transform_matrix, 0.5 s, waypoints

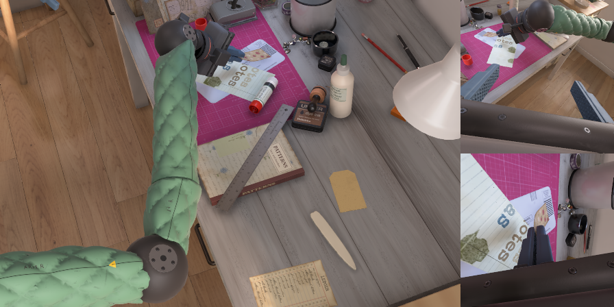R 918 250 49, 70 24 -67, 64 21 74, 2. L 606 410 228, 51 -72 -46, -80 -60 5, 110. Camera 558 -939 1220, 16 61 -77, 94 -34 -7
right matrix: -0.317 0.638 0.702 0.918 0.948 0.210 0.238 0.250 0.005 0.741 -0.672 0.049; gripper: 0.002
left matrix: 0.312 -0.800 0.512 0.606 -0.344 -0.597 -0.724 0.410 0.886 0.050 -0.462 0.228; gripper: 0.110

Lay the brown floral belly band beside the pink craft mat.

right matrix: -0.317 0.639 0.701 0.899 0.948 0.210 0.238 0.244 0.005 0.740 -0.672 0.032; gripper: 0.022
left matrix: 0.311 -0.800 0.512 0.606 -0.345 -0.597 -0.724 0.410 0.886 0.048 -0.462 0.228
